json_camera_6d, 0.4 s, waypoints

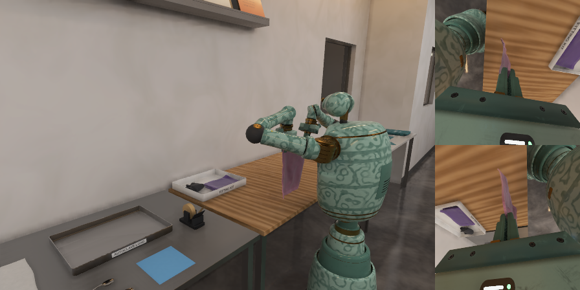R 543 -11 1708, -27 96 1, 70 21 -68, 3. L 378 28 1545, 1 94 35, -70 -24 67, 4. Base. Camera 706, -1 -98 -22
{"right": {"position": [0.543, -0.011, 1.708], "rotation": [0.657, 0.176, 0.733, 0.703, 0.208, -0.680], "gripper": 0.003}, "left": {"position": [0.378, 0.028, 1.545], "rotation": [-0.711, 0.249, -0.658, -0.703, -0.243, 0.668], "gripper": 0.004}, "base": [0.000, 0.000, 0.000]}

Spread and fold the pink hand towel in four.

{"right": {"position": [0.544, -0.012, 1.708], "rotation": [0.656, 0.174, 0.735, 0.705, 0.208, -0.678], "gripper": 0.000}, "left": {"position": [0.377, 0.028, 1.545], "rotation": [-0.711, 0.249, -0.658, -0.703, -0.243, 0.668], "gripper": 0.006}, "base": [0.000, 0.000, 0.000]}
